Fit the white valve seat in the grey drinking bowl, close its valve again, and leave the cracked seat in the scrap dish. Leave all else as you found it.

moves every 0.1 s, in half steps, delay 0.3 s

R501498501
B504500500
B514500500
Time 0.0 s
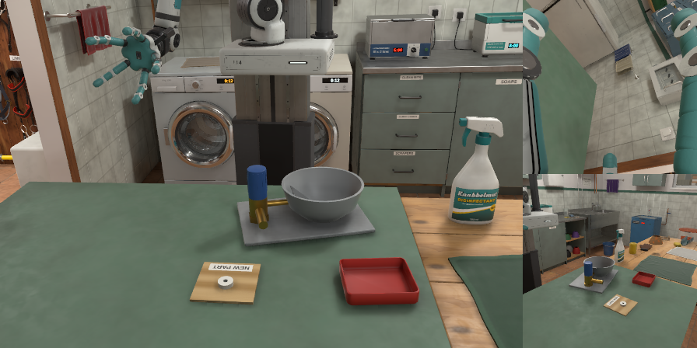C525 R415554532475512404404490524158t500410647i585472647m553573647r447573647l415472647e464452606

B526500500
B533500500
B531500500
B521500500
hold
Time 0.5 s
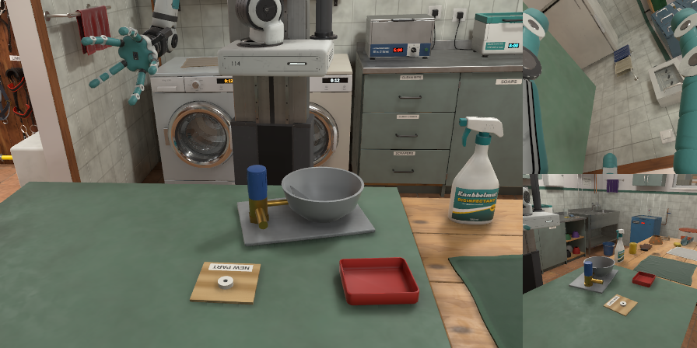C525 R413554525475512404404490524158t500410647i585472647m553573647r447573647l415472647e463452601

hold
R501496510
hold
hold
hold
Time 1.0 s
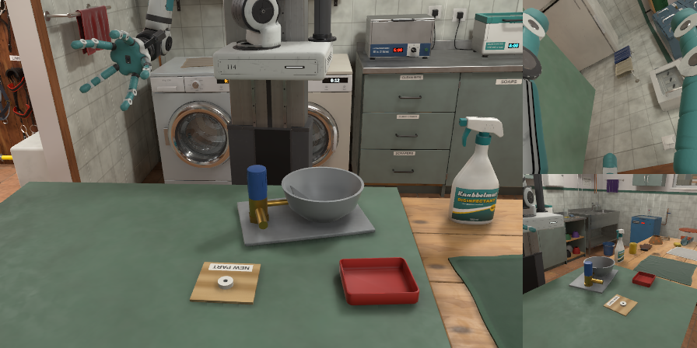C525 R412554518475512404404490524158t500410647i585472647m553573647r447573647l415472647e461451592

hold
hold
R516502490500494494500t500501500i499500500l501500500
R531506478501486487500t500504500i496501500m498497500r502497500l504501500
R545510469504480482500t500507500i493502500m496494500r504494500l507502500
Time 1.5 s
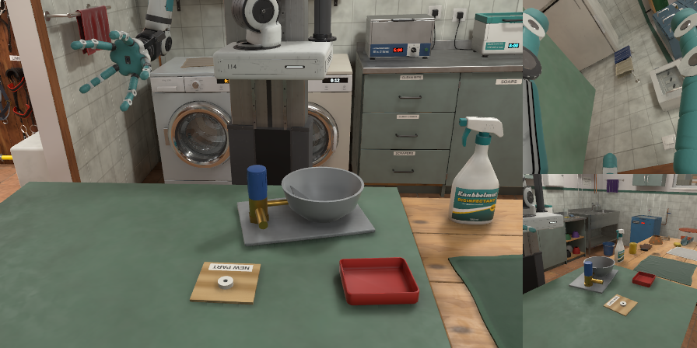C525 R411554517475512404403490524158t500410647i585472647m553573647r447573647l415472647e460452592

R553512465506476477500t500509500i491503500m494492500r506492500l509503500
R560514464509474475500t500510500i491503500m494491500r506491500l509503500
R562516466511474475500t500508500i490503500m494491500r506491500l510503500
R564516471513474476500t500506500i490503500m494491500r506492500l510503500
R564516473513476476500t500505500i490504500m493491500r507491500l510504500
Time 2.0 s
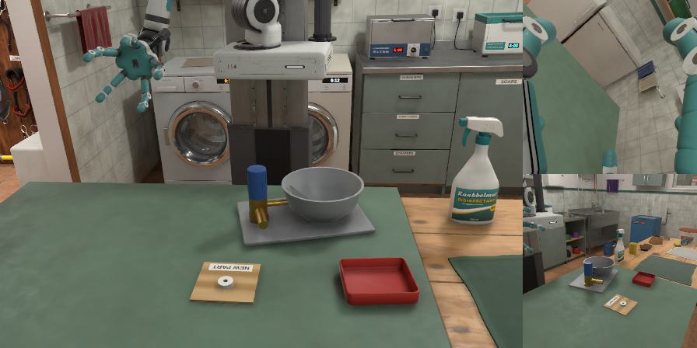C525 R422557510493518402400505508145t500419647i576475647m547565647r453565647l424475647e461452589

R562518478517476477500t500506500i490504500m493491500r507491500l510504500
R562518481520476477500t500507500i490504500m493491500r506491500l510504500
R562520483521476479500t500508500i490503500m494491500r506491500l510503500
R562520486523478480500t500508500i489503500m494491500r506491500l511503500
R561520490526480483500t500508500i489503500m493491500r507491500l511503500
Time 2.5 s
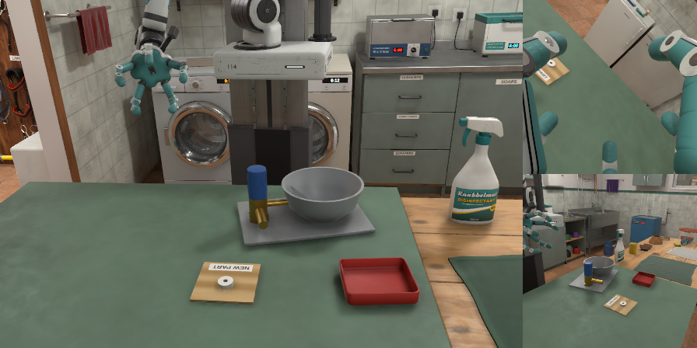C525 R441563502521530407405528488116t500430647i561480647m537551647r462552647l439480647e463452585

R561520493528480486500t500509500i489504500m493491500r507491500l511504500
R558522496530480487500t500509500i489504500m493491500r507491500l511504500
R555524499531482489500t500509500i495502500m497495500r503495500l505502500
R549524502531484492500t500510500i494502500m497495500r504495500l506502500
R548524503534484495500t500510500
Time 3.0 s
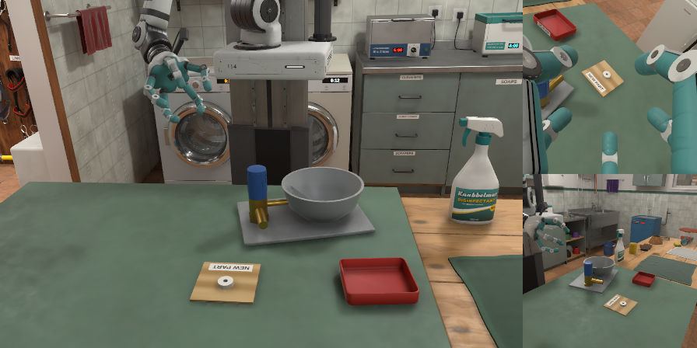C525 R458569499544545422415548480085t500443647i546485647m528538647r472539647l454485647e467452581

R545522503534486497500t500506500
R544524504535488502500t500506500
R538524504535490504500t500504498i495501498m497496498r503496498l505502498
R534522503535492507500t500503500i500500499m500500499r500500499l500500499
R530522502534494512500t500501500i501500500m500501500r499501500
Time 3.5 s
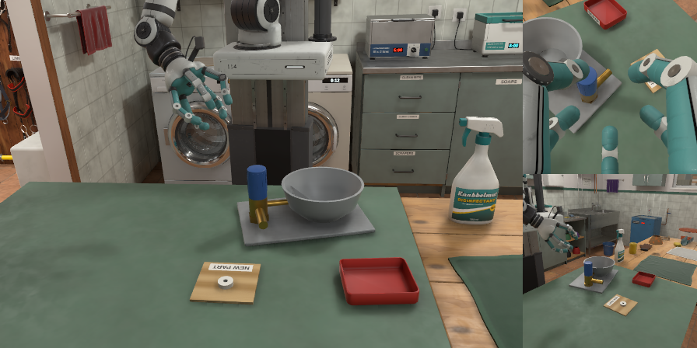C525 R472577499557563447420558485066t500457647i538488647m524532647r477532647l462488647e471452576

R528522500534496514500l498499501
R525520497532498519500
R524520493531500523500
R526520489527502524500
R526518483524502527500
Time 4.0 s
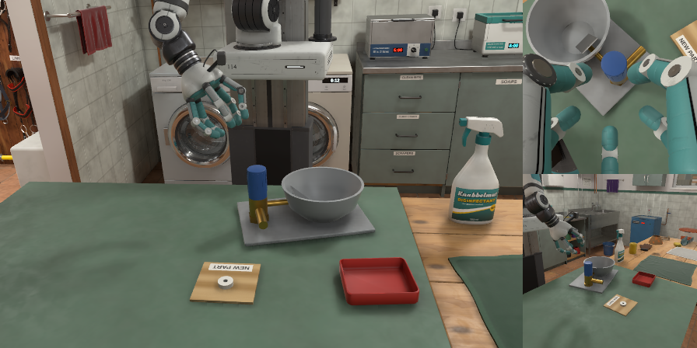C525 R481584500552582475415553498063t500460647i538488647m523532647r477532647l462488646e477452572

R528518480521504530500
R530518476518506533500
R534518472514508534500
R538518468508508534500
R537516469504508530500
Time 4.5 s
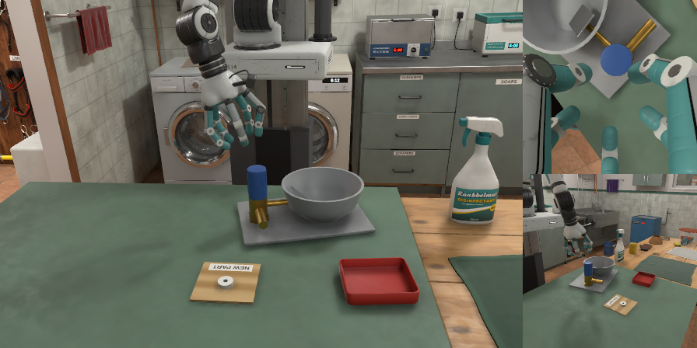C525 R487590495528596495405529510064t500460647i538488647m523532647r476532647l462488647e485454565

R533512473500506525500
R518506485498504516500
hold
hold
hold
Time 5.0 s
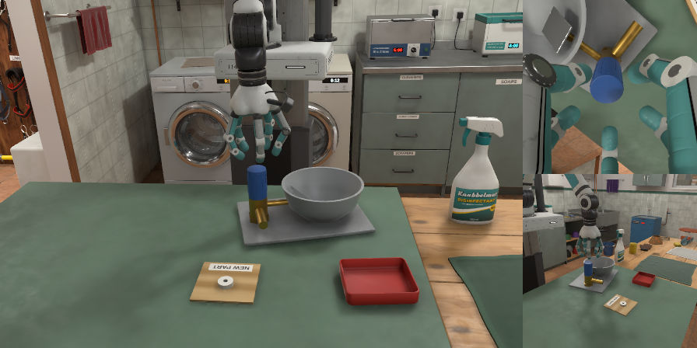C525 R496595487501600500401501517064t500460647i538488647m523532647r476532647l462488647e495458557

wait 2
R499498504
R497496506
hold
R499498504
hold
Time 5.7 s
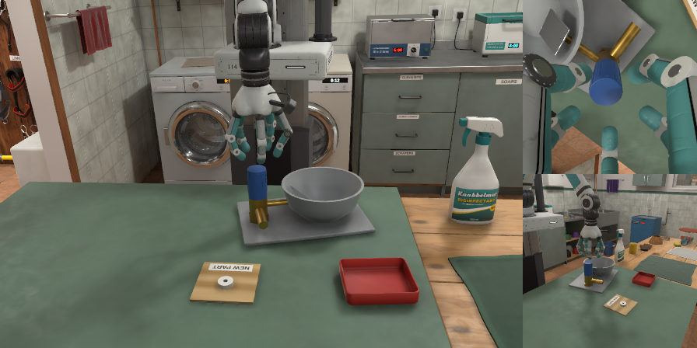C525 R496595487500600500402500518064t500460647i538488647m523532647r476532647l462488647e496458557

hold
R494518511t500504500i497501500m498497500r502497500l504501500
R490540518500502500500t500505500i495501500m497496500r503496500l505502500
R490556516r503496500
R494560511t500507498i491503497m494492497r506492497l510503497
R496554507t500501500i499500500m499499500r501499500l501500500
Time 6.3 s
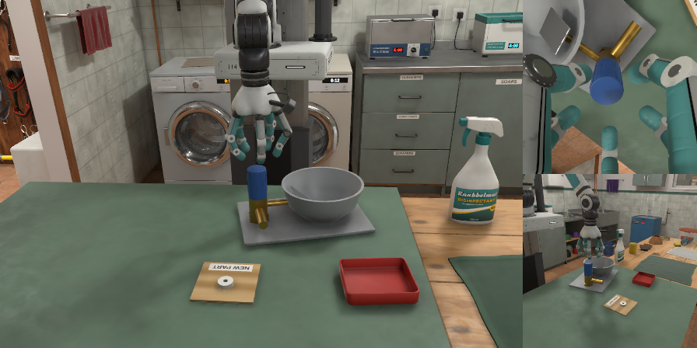C525 R496597488500600500402500518062t500461647i538488647m523532647r477532647l463488647e496458556

R499540504
R499522504
hold
hold
hold
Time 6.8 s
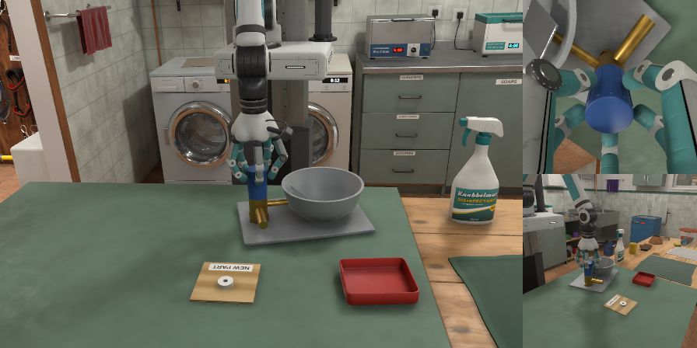C525 R495611490500600500402500519050t500467646i532490646m519527646r481527646l469490646e496465548

R499498501500498500500t500502500i499501500m499499500r501499500l502501500
R499498501500496500500t500505500i496502500m497496500r503496500l505502500
R499498501500494500500
R499498501500492500500t500505500i495501500m497496500r503496500l505502500
R499498501500488500500t500505500i495501500m497496500r503496500l505502500
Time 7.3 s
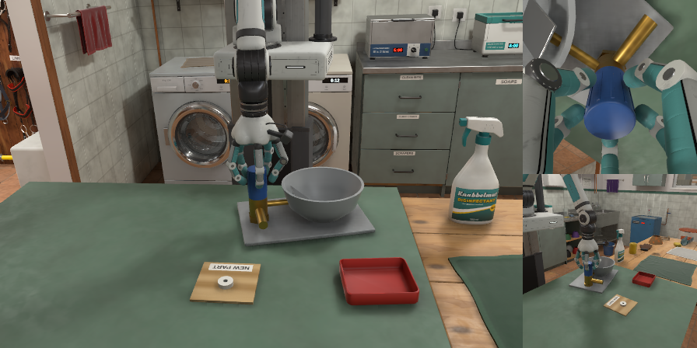C525 R495612490500600500402500518052t500466647i533489647m520528647r480528647l467489647e496465548

R497498503499478499500i495501500m498496500r503496500l501500500
R497496503499446499500t500503499i496501498m497496498r503496498l506502498
R499496501500412500500t500510495i487504494m492487493r509488493l515506492
R500496503500398500500t500514493i483505491m490483490r513485490l520509489
R499494501500396500500t500516492i481504490m489481489r517485489l520510489
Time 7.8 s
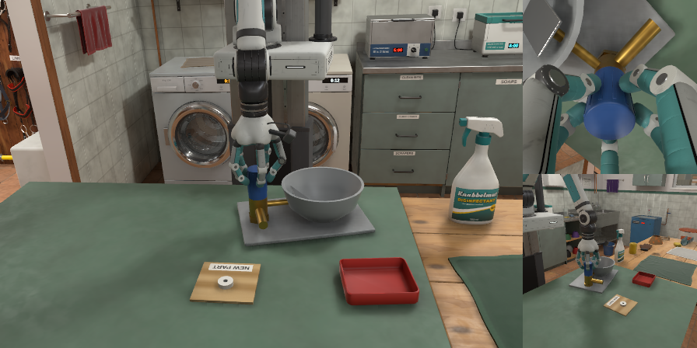C525 R495612490500600500400500507040t500473647i527491647m516523647r483523647l473490647e496465548

R499492501500396500500t500516492i478501489m490478488r520485487l521513488
R499490501500396500500t500517491i477501488m489477487r521484487l522514487
R499490501500396500500r519483486l522512487
R500490500500396500500m486479486
R500490500500396500500
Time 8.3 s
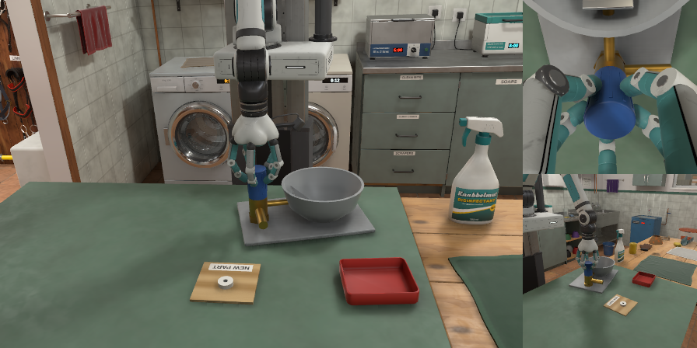C525 R495612490500600500433500426037t500474646i525494646m515522646r482520646l475490646e496465548

R500490500500396500500
R500490500499396499500
R500490500499396499500r518483487l521510487
R501490501499396501500
R501490501499396501500
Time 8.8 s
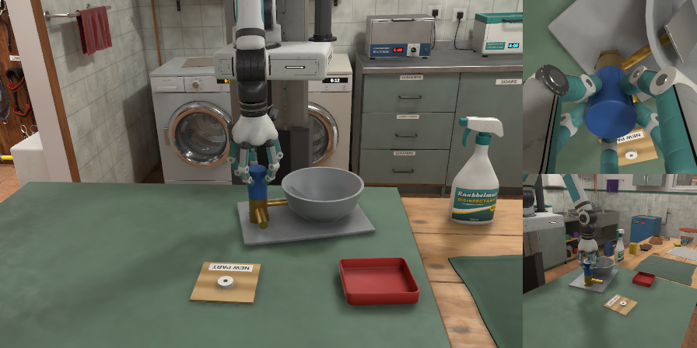C525 R495612490500600501525501403037t500474646i526492646m516521646r484521646l476492646e496465548

R501490501500396500500
R501490501500396500500
R500490503500396500500i476503488m485480486r518484487
R500490503499396499500
R500490503499396499500
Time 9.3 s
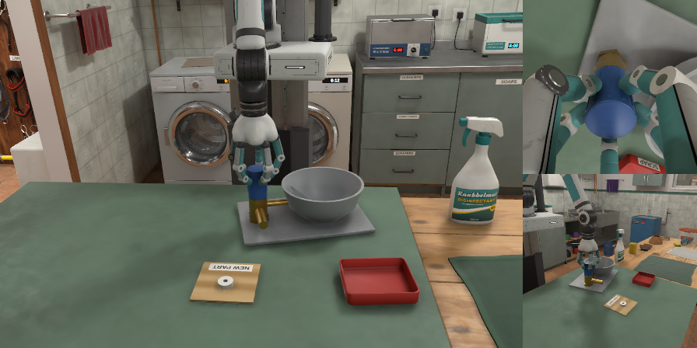C525 R495612490500600500594500467037t500474646i526492646m517521646r484521646l476492646e496465548

R500490503499396499500
R500490503500396500500
R499490501499398501500
R499490501499402499500
R499490501499436499500i475503487m483480486r518484487l520510488
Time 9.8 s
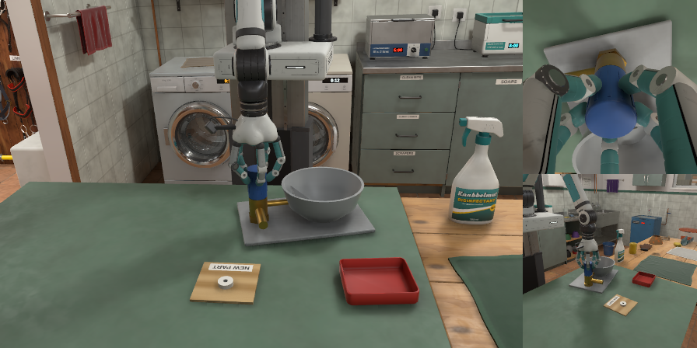C525 R495612490500600500580500561037t500474646i526492646m517521646r484521646l476492646e496465548

R497490503499476499500
hold
R499492501500500500500
hold
hold
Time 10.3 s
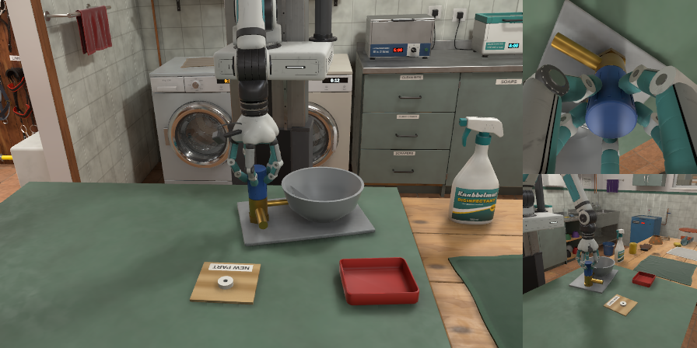C525 R495612490500600500524500597037t500474646i526492646m517521646r485522646l476492646e496465548

R497492503499502499500t500514493i480503490m486484489r514486490l517507491
R497494503499504499500t500506498i492501497m494494497r506495497l507503497
R497494503500506500500t500499500i500500501m500500501r500501500l499500500
R497496503500510500500i501500500m500501500
R497498503500514500500m500500499r500500499
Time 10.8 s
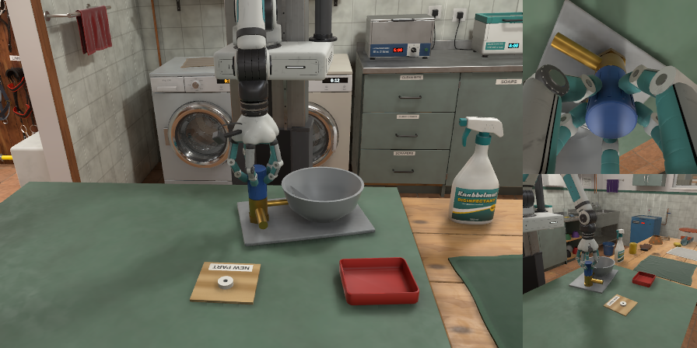C525 R495612490500600500524500597037t500474646i526492646m517521646r485522646l476492646e496465548

R499500504500522500500t500499499i501499499m500500499r500500499l500500499
R500502503500554500500t500497499i502499499m501501499r499501499l499499499
R500500503499586499500t500496500i503499500m502503500r498502500l497498500
R497498503499600499500l497498500
R499498504501602499500t500499500m501502500r499501500l498499500
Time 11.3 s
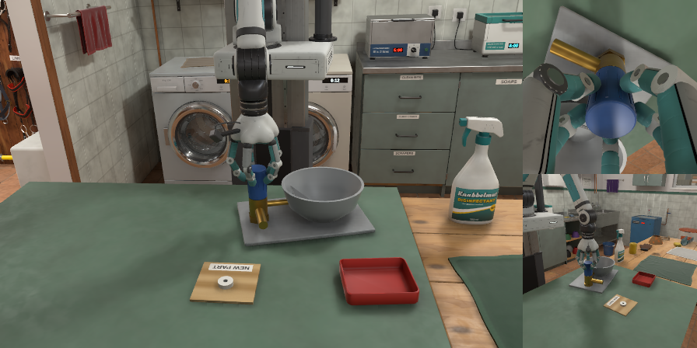C525 R495612490499600500533500594042t500472646i527491646m519523647r483524647l473492646e496465548

R499498504501602499500t500499500m500501500r499501500l498499500
R499498501500602500500m499501500
R499498501500602500500
R499498504500604500500i501500500
R499498504500604500500
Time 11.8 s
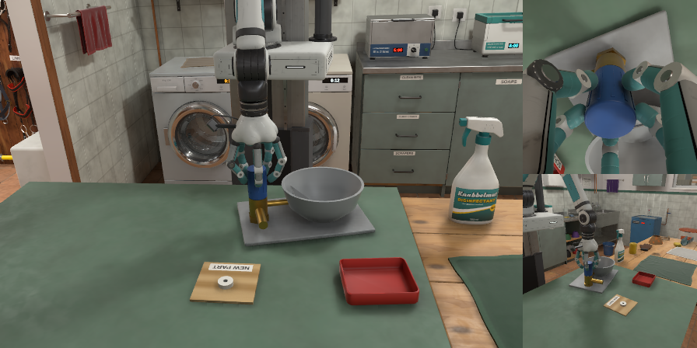C525 R495612490500600500595500530048t500468646i530490646m521526646r482526646l470491646e495465548

R499498501500602500500
R499498501500602500500
R497498503500602500500
R497498503500602500500
R497498503500604500500
